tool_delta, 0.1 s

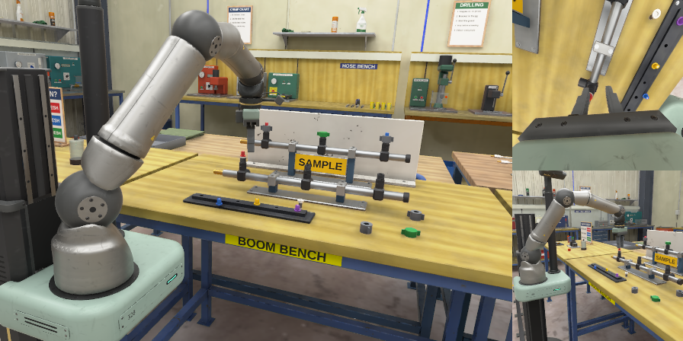R -8 226 1149, 3 100 3, 5 3 -100, 30. Base. Camera 372, 1 25 97, 100 -4 0

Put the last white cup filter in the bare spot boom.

R524529511504505483500 B500500500
